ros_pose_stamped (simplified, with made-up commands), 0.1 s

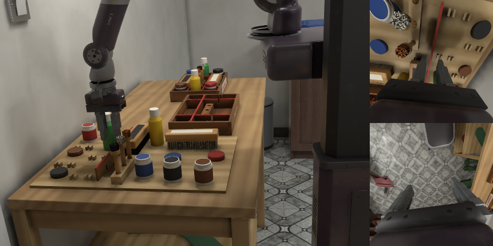R 311 -158 354, 0 0 -100, 0 100 0, 94. L 54 630 85, 0 -1 -100, 10 99 -1, 28. Base. Camera -994 297 480, 94 11 -33, 9 -99 -8
right_pose: {position: {x: 0.3107, y: -0.1584, z: 0.3541}, orientation: {x: 0.000, y: -1.000, z: 0.001, w: 0.001}}
right_gripper: {position: 0.0940}
left_pose: {position: {x: 0.0537, y: 0.6296, z: 0.0854}, orientation: {x: -0.052, y: -0.999, z: 0.004, w: 0.001}}
left_gripper: {position: 0.0279}
base: {forward: 0.0000, left: 0.0000, turn_left: 0.000}

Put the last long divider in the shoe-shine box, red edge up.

right_pose: {position: {x: 0.3108, y: -0.1586, z: 0.3540}, orientation: {x: 0.000, y: -1.000, z: 0.000, w: 0.001}}
left_pose: {position: {x: 0.0537, y: 0.6288, z: 0.0625}, orientation: {x: -0.052, y: -0.999, z: 0.001, w: -0.002}}
